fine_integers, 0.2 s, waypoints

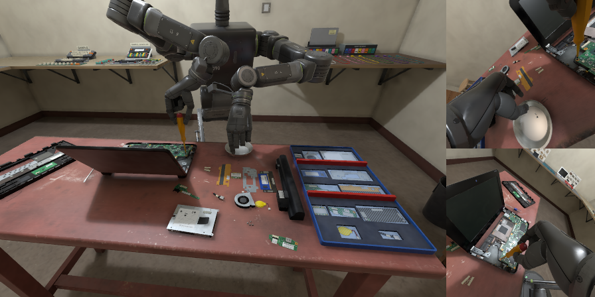R 514 -211 142, 8 -7 -100, -26 -97 4, 8, tips 15 30 124, 15 61 126, 7 45 63, -10 43 56, -22 41 51. L 550 -47 43, 0 0 -100, -94 34 0, 9, tips 15 -30 125, 15 -64 126, 6 -43 75, -10 -40 66, -21 -39 60. Base. Camera 1098 -164 399, -83 12 -54, 16 99 -2
51436,-21133,14184,30575,-3989,1283,752,1492,3048,12365,1537,6093,12573,669,4506,6284,-1004,4323,5586,-2200,4149,5126,55022,-4678,4318,-18024,25711,29,920,1535,-2965,12470,1496,-6431,12583,627,-4339,7472,-974,-4016,6639,-2077,-3925,5966,0,0,0

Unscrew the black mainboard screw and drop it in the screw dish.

51401,-21207,13658,30571,-3984,1277,0,1583,3967,12114,1693,5090,12310,663,4511,6325,-1023,4253,5648,-2161,4150,5129,55056,-4649,4296,-18115,25714,-15,927,1538,-2916,12432,1564,-6457,12588,609,-4351,7424,-983,-3946,6585,-2113,-3917,5796,7,41,6
